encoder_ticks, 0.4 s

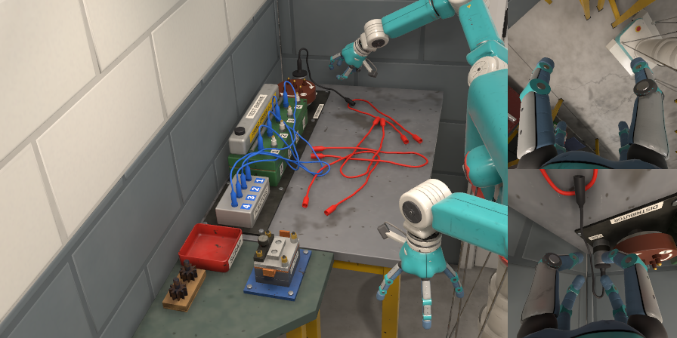R joints 43 114 -72 92 76 -28 12, 400 -763 932, 51 -44 -74, 86 16 49, 39, tips 0 -26 123, 26 0 123, 0 26 123, -26 0 123. L joints 120 97 -110 132 -71 78 -39, 328 346 984, 0 -1 -100, -1 -100 1, 126, tips 0 73 123, 73 0 123, 0 -73 123, -73 0 123. Torso joints 387. Base. Camera 528 1243 1881, 8 -83 -55, -100 -4 -9
2540,3350,1229,3091,2912,1726,2184,39,0,-26,123,26,0,123,0,26,123,-26,0,123,3413,3150,793,3553,1240,2936,1607,126,0,73,123,73,0,123,0,-73,123,-73,0,123,387,0,0,2048

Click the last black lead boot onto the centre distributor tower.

2550,3330,1241,3042,3076,1649,2428,39,0,-27,123,26,0,124,0,27,123,-26,0,123,3413,3150,793,3553,1239,2936,1607,126,0,73,123,73,0,123,0,-73,123,-73,0,123,387,0,0,2048
